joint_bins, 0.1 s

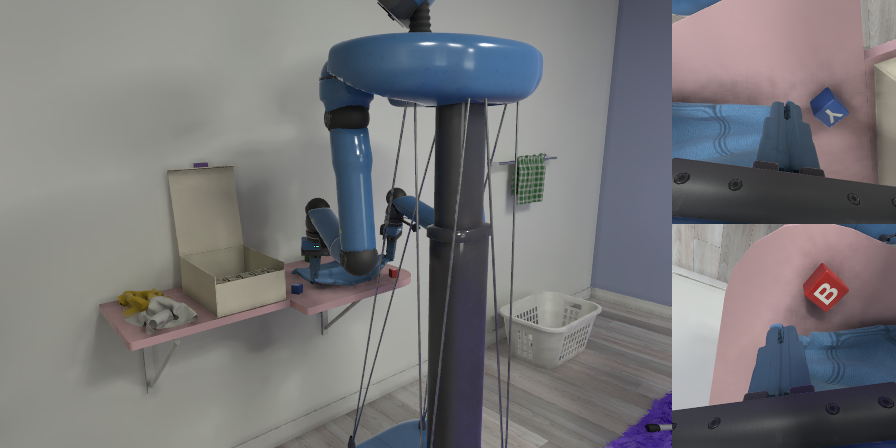R joints -5 -17 128 -1 -103 -26, 364 -194 67, 13 0 -99, -50 86 -7, 3. L joints -15 -16 128 -2 -103 -16, 363 151 67, 13 0 -99, 50 86 6, 3. Torso joints 704. Base. Camera -892 1002 556, 78 -59 -21, -60 -80 -1

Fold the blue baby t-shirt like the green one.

128 128 129 127 127 130 10 127 129 128 127 127 130 10 128 128 128 128
